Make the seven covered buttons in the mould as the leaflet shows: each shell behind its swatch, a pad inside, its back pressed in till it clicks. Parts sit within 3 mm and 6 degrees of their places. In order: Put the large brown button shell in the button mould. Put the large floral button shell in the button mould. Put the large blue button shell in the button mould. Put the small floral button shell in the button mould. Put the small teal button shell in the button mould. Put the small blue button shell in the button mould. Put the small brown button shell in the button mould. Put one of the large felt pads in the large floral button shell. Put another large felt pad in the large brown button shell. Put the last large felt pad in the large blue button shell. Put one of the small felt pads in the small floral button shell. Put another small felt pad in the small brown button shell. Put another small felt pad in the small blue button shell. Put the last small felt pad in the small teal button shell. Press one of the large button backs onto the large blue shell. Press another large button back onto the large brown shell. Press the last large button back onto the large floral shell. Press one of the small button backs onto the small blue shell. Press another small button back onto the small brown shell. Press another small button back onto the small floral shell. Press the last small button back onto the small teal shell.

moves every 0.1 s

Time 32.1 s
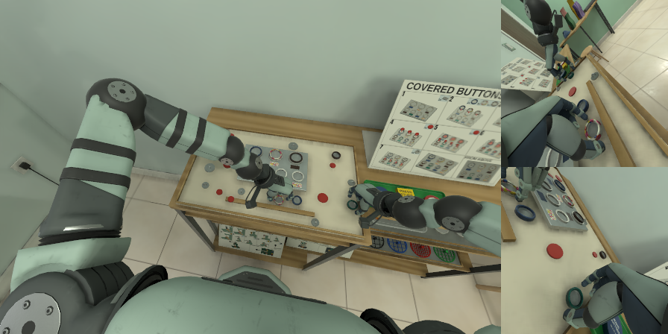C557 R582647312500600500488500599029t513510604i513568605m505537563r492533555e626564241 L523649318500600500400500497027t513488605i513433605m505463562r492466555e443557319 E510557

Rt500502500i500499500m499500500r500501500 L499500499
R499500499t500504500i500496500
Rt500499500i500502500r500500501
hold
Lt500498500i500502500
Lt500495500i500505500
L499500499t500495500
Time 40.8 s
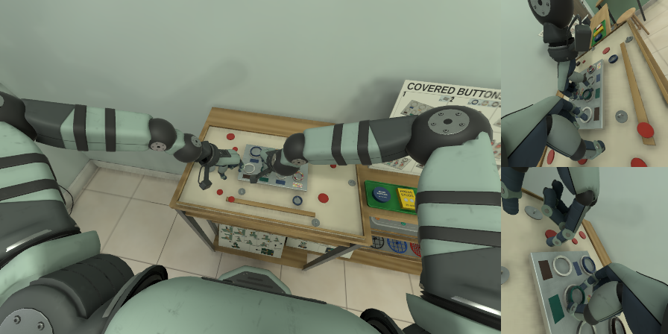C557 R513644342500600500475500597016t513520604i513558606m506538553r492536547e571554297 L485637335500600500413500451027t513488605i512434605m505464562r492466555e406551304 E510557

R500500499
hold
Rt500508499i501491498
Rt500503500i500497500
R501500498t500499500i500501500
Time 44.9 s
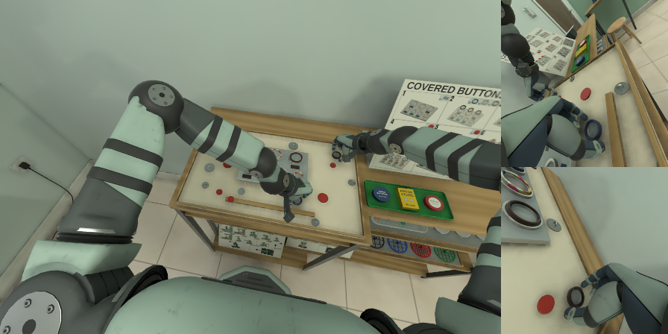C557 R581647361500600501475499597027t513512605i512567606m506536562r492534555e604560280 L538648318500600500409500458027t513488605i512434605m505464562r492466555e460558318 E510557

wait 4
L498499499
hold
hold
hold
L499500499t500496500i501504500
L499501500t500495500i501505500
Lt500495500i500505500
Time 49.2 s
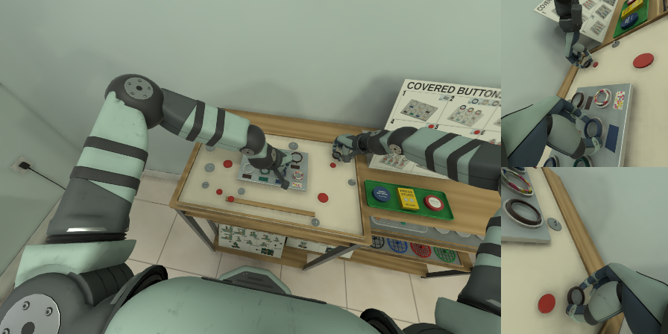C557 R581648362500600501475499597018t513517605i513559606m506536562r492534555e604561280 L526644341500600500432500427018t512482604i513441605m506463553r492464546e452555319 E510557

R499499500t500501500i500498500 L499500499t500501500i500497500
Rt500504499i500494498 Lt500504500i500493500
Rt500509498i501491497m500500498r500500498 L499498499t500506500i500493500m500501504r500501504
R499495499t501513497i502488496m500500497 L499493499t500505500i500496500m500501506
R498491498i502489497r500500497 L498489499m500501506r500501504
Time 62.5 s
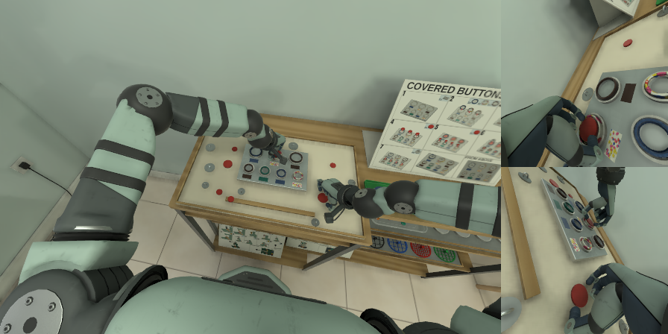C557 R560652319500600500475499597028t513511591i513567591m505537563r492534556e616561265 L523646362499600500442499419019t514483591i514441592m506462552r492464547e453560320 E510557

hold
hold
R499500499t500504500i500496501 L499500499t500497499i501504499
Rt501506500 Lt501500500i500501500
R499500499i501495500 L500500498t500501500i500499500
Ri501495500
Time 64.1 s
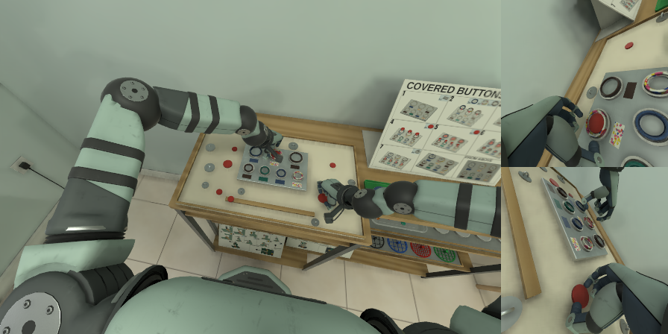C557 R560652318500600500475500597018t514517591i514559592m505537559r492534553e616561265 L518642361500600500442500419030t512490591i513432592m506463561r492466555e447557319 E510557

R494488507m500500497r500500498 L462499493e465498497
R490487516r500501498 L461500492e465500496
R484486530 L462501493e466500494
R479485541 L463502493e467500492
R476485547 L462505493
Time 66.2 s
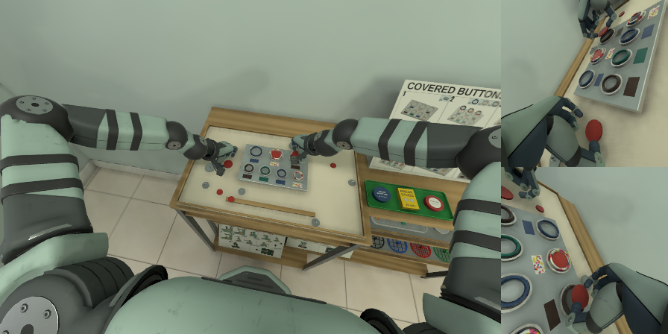C557 R541643356500600500475500597018t514517591i514559592m505537556r492535550e590556290 L478649354500600500442500419030t513490591i513432592m506463562r492466556e412558310 E510557

R502503499 L500503499
R503507500 L500507499
R502509500 L500508499
R500507499 L500506499
L500503499
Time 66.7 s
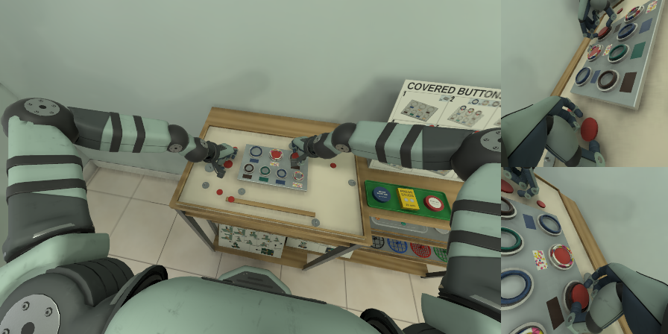C557 R542646357500600500475500597018t514517591i514559592m505537556r492535550e590558291 L478653354500600500442500419030t513490591i513432592m506463562r492466556e413560310 E510557

hold
Rt498502499i501495498
R501500499
hold
hold
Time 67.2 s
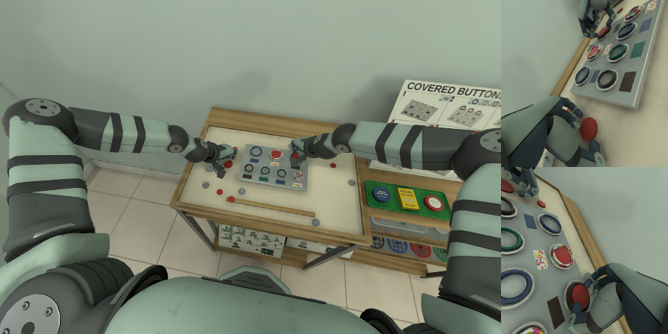C557 R542646357500600500475500597018t513517591i514559592m505537556r492535550e590558291 L478653354500600500442500419030t513490591i513432592m506463562r492466556e413560310 E510557

R501500499
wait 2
R501501499t500501499i500498499 L500500499t501495500i500504500
Rt499500500i500499500 L500501499t501494499i500505500
Rt500499500i500501500 Li501505500
Li501505500
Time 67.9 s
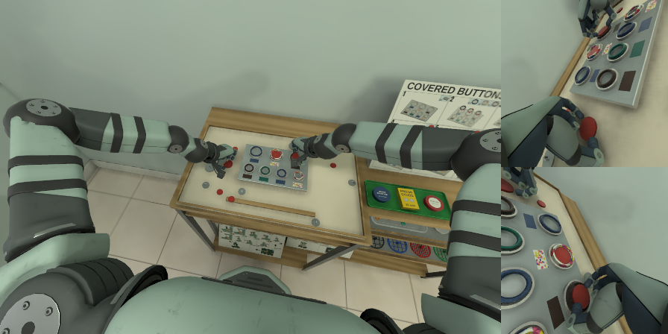C557 R542646357500600500475500597018t513517591i514559592m505537556r492535550e590558291 L478653354500600500442500419023t514485591i513436592m506463562r492466556e413561311 E510557

R501500498t500498500i500502500 Lt500498500i501505500
R501498498t500498500i500503500 Li500505500
R501496499t498494500i499507500 Lt500499500i500505500
R500495499t499493500i499509500m500500503r500499503 Lt500502500i500501500
R500493499t500496500i499506500m500500505r500499504 Lt500499499i501503498m500500499r500500499
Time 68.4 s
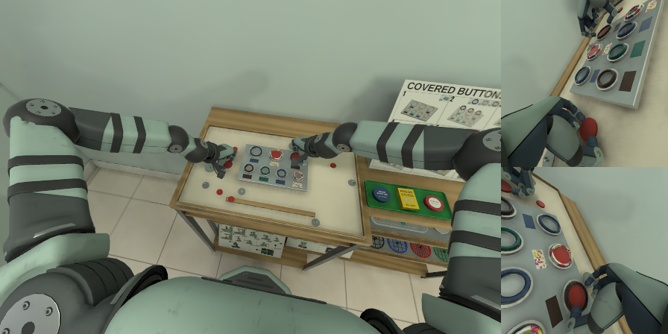C557 R542645356500600500475500597027t512512591i514566591m505537556r492535550e590558290 L478653354500600500442500419019t514484591i514441592m506463562r492466556e413561310 E510557

R501492499m500500505r500499504 Lt500497499m500500497r500500497
R505494498r500500503 Lt500495499i500505498
R512498497m500500502 L500499499i500505499m500500497
R522501495 L500496499t500496499i501507498m500500497r500500498
R530503494 L502492500t500495499r500500498
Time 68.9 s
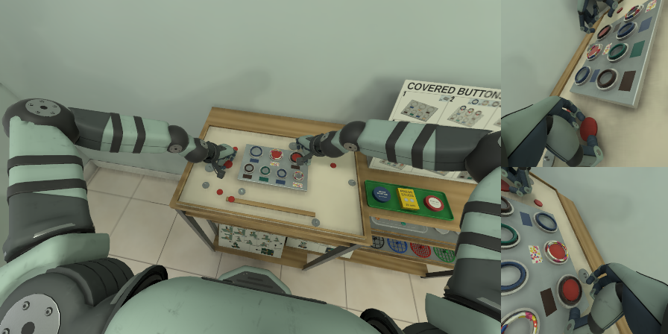C557 R547644356500600500475500597029t512510591i513568591m505537562r492534555e594556288 L478653354500600500442500419018t514483591i514441592m506463558r492466552e413560310 E510557

R534503493 L508487502t500494498i501509497m500500497r500500498
R534503492e521505485 L517484506
R534503493e520506485 L528483511m500500498r500500498
R535505493499500500500e518506485 L539482516m500500498
R535506494 L544484518
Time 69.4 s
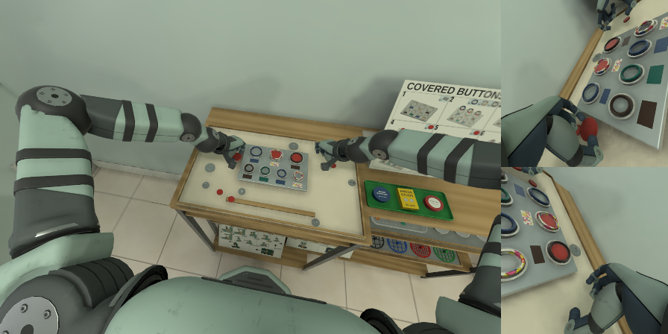C557 R565646353500600500475500597029t512510591i513568591m505537562r492534555e604558280 L489645359500600500442500419018t514483591i514441592m506463555r492466549e422556314 E510557

R532506494 L542488517m500499498r500499498
R525506494 L533496513
R516506495 L522503509501500500500e523510507
R507503497 L509505504
Lr500499499
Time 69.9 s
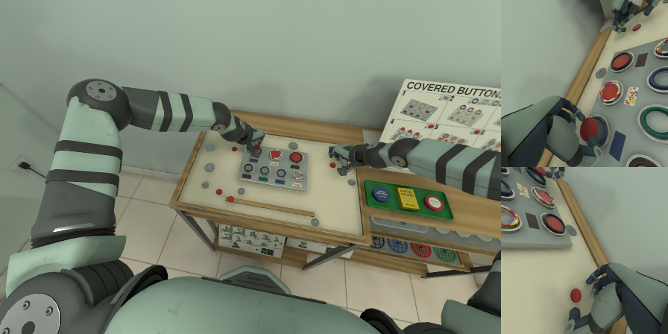C557 R576649351500600500475500597029t512510591i513568591m505537562r492534555e609560275 L504643365500600500442500419019t514483591i514441592m506462553r492465548e436557318 E510557

L499499499
hold
hold
hold
L499500499
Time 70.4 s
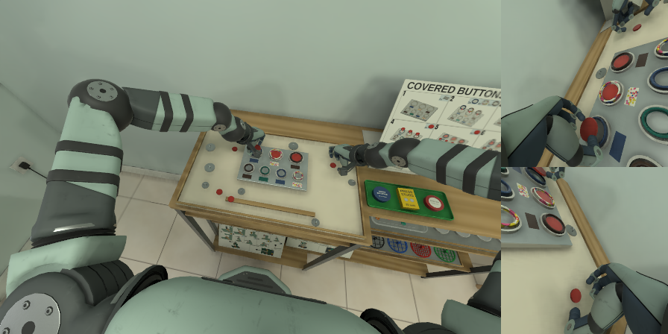C557 R576649351500600500475500597029t512510591i513568591m505537562r492534555e609559275 L504643365500600500442500419019t514483591i514441592m506462553r492464547e436557318 E510557

R498499499 L498500499
hold
hold
hold
R499500500t501503500i500498500 L500503499
R499501500t501506499i500495500 L501506499
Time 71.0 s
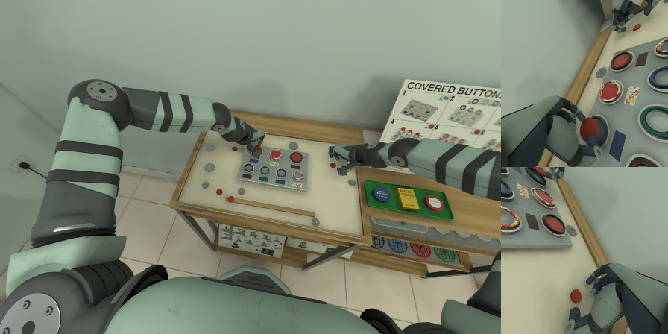C557 R576649351500600500475500597029t513511591i513568591m505537562r492534555e609560275 L504644365500600500442500419019t514483591i514441592m506462553r492464547e436557318 E510557

R499503499 L501507499
R499505499 L500505499
R499505499t500501500i500498499 L499503498
R499504499t500498500i500499500
Rt500501500i500498500
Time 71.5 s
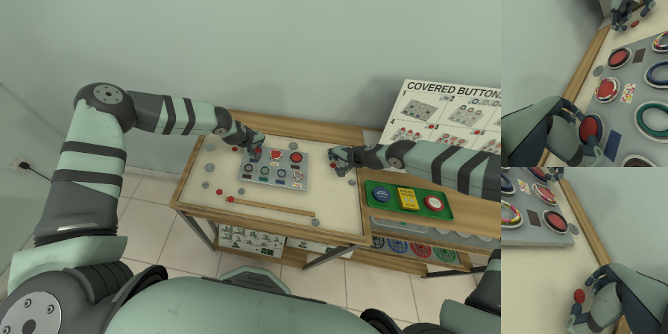C557 R575651351500600500475500597021t513516590i514563591m505537562r492534555e608561276 L504646365500600500442500419019t514483591i514441592m506462553r492464547e437559319 E510557

Rt500499500i500498500
Ri500499500
Rt500499500
Rt500503500i500497500m500500499r500500499 Lt500495498i501506498
R500500499t500502500m500500501r500500501 L500500500t500498499i500502499
R500501498t501504500i501495500 Lt500501500i500499500
Rt501504500i501495500m500500501r500500501
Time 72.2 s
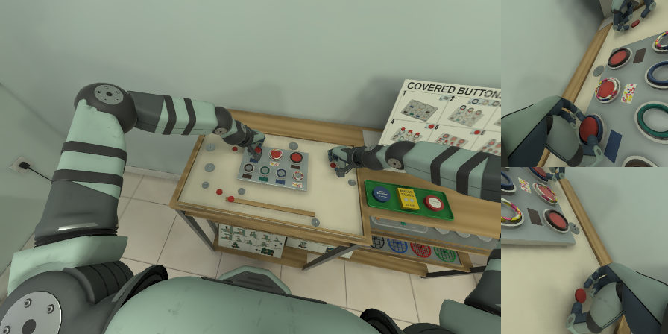C557 R576652351500600500475500597017t513518590i514558591m505536563r492534556e608561276 L504646365500600500442500419019t514483591i514441592m506462553r492464547e437559319 E510557

Rt501504500i501495500 Lt500502500i500499500
Rt500503500i500495500 L499499499t500502500i500498500
Rt500503500i500495500 L499497499t499504500i499496500
Rt500503500i500495500 L499496499t499507500i499491500m500501503r500501502
Ri500495500 L500495499t499505500m500500505r500501504
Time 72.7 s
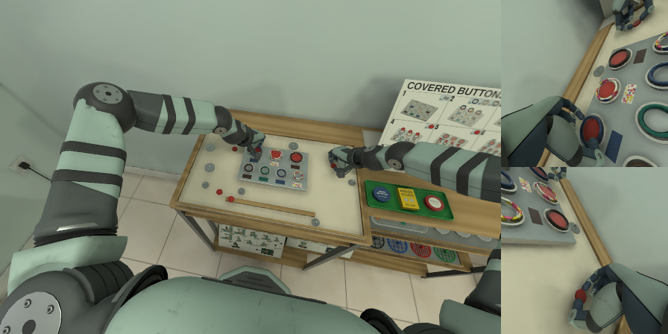C557 R576652351500600500475500597009t514522591i515552592m505536563r492534556e608561276 L504646365500600500442500419025t513487591i513437592m506463553r492464547e437559319 E510557

Rt500501499i500498499m500500499r500500499 L499493499m500500505r500500505
Rt501504498i501496497m500500498r500500498 L499491499m500500505r500501505
Rt500506497i501494496m500500497r500500497 L496494500t500499500m500500504r500501504
L492499501m500501504r500501503
R499496500m500500497r500500498 L486502503r500500502
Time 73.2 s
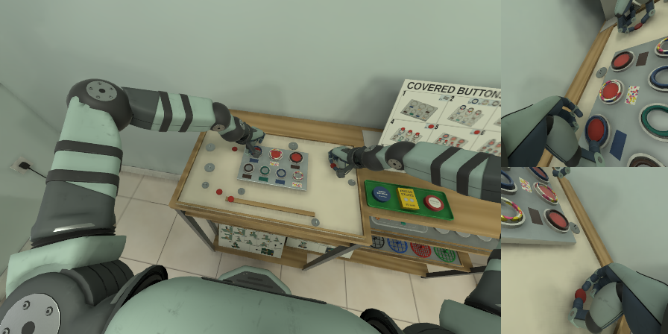C557 R575652351500600500475500597009t515523591i515552592m505536560r492534553e608561276 L503643366500600500442500419030t513490591i513431592m506463561r492466554e436557318 E510557

R498492499m500500497r500500498 L481502505
R492488497r500500498 L479502506r500500501
R484487493m500500497r500500498 L478503505
R472487488 L479504505
R462487484m500500497r500500498 L479504505
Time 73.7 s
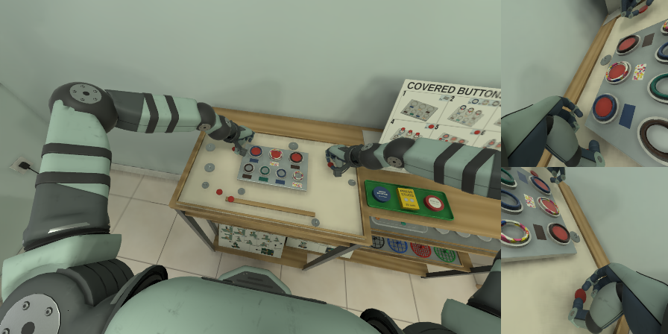C557 R569647348500600500475500597009t515523591i515552592m505537556r492534550e608557276 L493645369500600500442500419029t513489591i513431592m506464562r492466555e429558317 E510557

R456488482e489493510 L478505505
R455489482 L480506505
R456491481m500501499r500501498 L484507504
R458493482 L490507502
R467497486 L495503500
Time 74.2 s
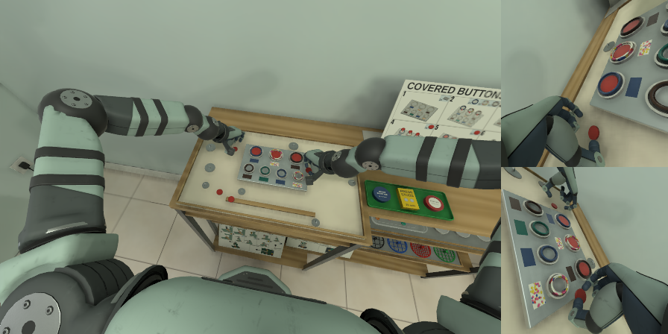C557 R547642339500600500475500597009t515523591i515552592m505537553r492535548e601553282 L484649371500600500442500419029t513489591i513431592m506464562r492466555e424560315 E510557

R478501491 L498500499
R489501494m500500499r500501499
hold
L501499499
hold
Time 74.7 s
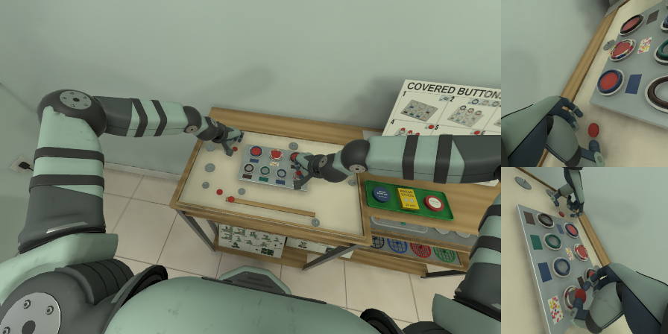C557 R541642337500600499475501597009t515523591i515552592m505537552r492536547e597552285 L484649371500600500442500419029t513489591i513431592m506464562r492466555e424560315 E510557

hold
hold
R499504500 L500500499t501496500i501504500
R499508501 L499501499t501494500i501505500
R499509500 L499504499i501505500e500507501
R500507500501500500500 L499506499t500500499i500501499
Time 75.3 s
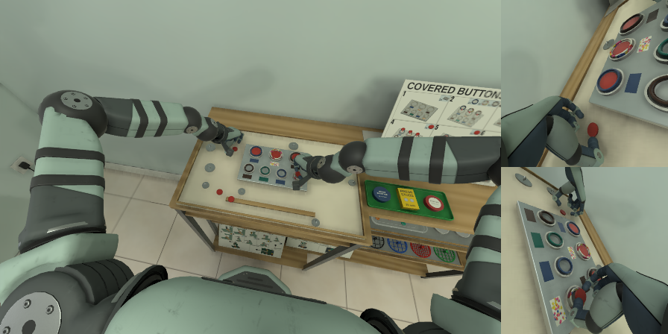C557 R541645337500600499475501597009t515523591i515552592m505537552r492536547e596554286 L484650371500600500442500419022t514484591i514436592m506464562r492466555e424561315 E510557

R500504499 L500506499t500498499i500503499m500500499r500500499
L500505499t500501500i500502500m499500500r500501500
Lt500502500i500501500r500500501
Lt500499500i500503500m500500499r500500499
Li500500501m500500501r500499500
Li500502500m501500500
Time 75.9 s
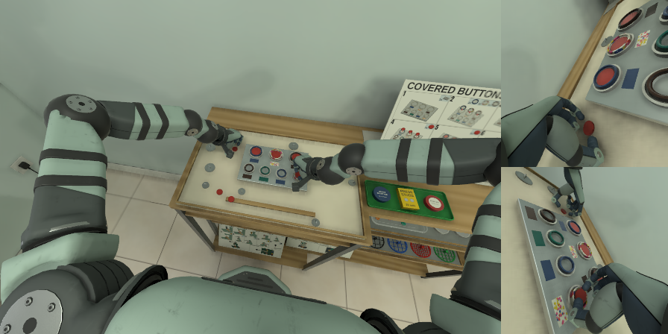C557 R541646337500600500475500597009t515523591i515552592m505537552r492536547e596555286 L484653371500600500442500419020t513483590i514439592m505464562r492466555e424562316 E510557

Li500499500m500500501r500500501
hold
hold
R501500498
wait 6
R500501499t499504498i501494497 L501500498t500499500i500501500
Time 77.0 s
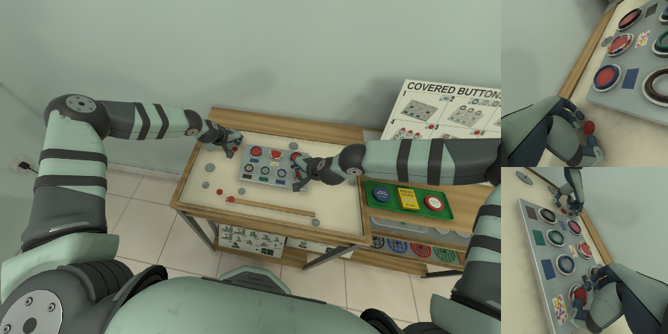C557 R541646337500600500475500597009t515523591i515552592m505537552r492536547e596555286 L484652371500600500442500419019t513483590i514438591m505464563r492466556e424562316 E510557

Rt500502499i501497499 L501501498t501496500i501504500
R500501499t500499500i500501500 Lt501495500i501505500
Li501505500
R499500499 Li500505500
R500498499t500498500i500502500 Li500505500
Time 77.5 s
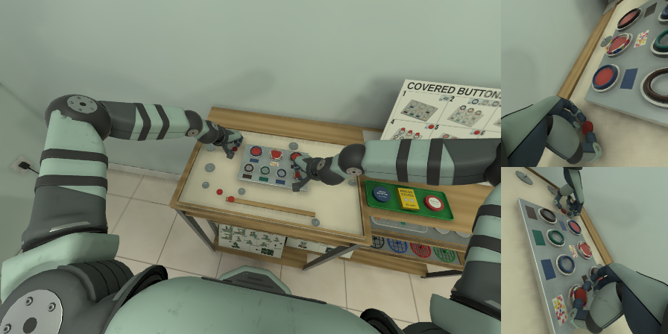C557 R541646337500600500475500597010t514523591i515553591m505537552r492536547e596555286 L484653371500600500442500419011t514478590i515444591m505464563r492466556e424563316 E510557

R500496499t499496500i499504500 Lt500498500i500505500
R500495499t499493500i499508500m500500502r500499502 Lt500497500i500505500
R499493499t499495500i499508500m500500505r500499504 Lt500501500i500501500
R500492500t500498500i499505500m500499507r500499505 Lt500498498i500503498m500500499r500500499
R500493505500502500500m500499506r500499505 Lt500497498i501503498m500500497r500500497
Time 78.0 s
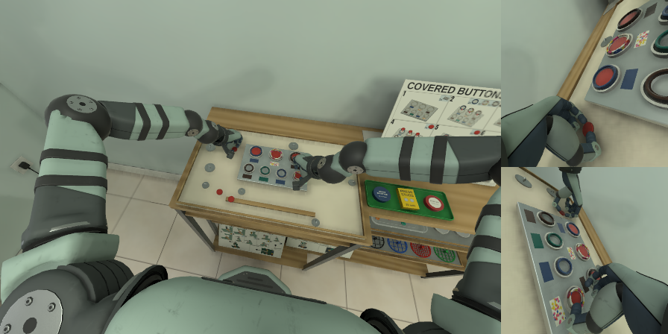C557 R541644337500600500475500597020t514516591i514562591m505537557r492535550e596553285 L484653371500600500442500419010t514478591i515448592m505464562r492466556e424563316 E510557

R501495512500505500500m500500505r500499504 L500499499t501495498i501504498
R500496522500509500500m500500503r500499504e487503510 L500495499i501505498m500500497
R501496531500513500500e481505514 L501492498m500500497r500500498
R501495535500515500500e477504515 L504488492t500498499i501504499r500500498
R501495535501515500500 L508486484i500504499m500500498r500500498
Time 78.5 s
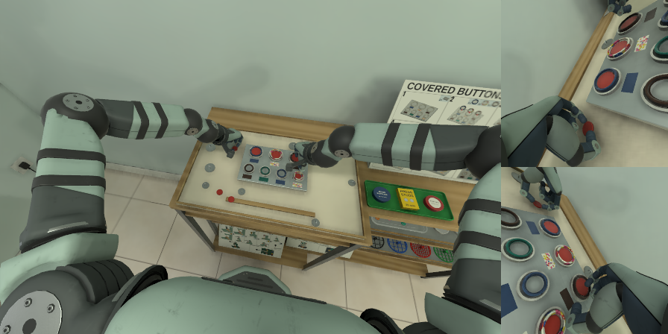C557 R541642350500600499493501600020t514517591i514562591m505536562r492534555e589554290 L484650370500600500442500419009t515477591i515447592m505464558r492466552e423561315 E510557

R501495534501515499500 L515485472m500499498r500499498
R501495534500515499500 L520485463i500504498
R501497534500515500500 L523487457
R502498533501514500500 L523489458t500497499e510493502
R501500526501511500500 L518494467t500496498i501505497r500500499
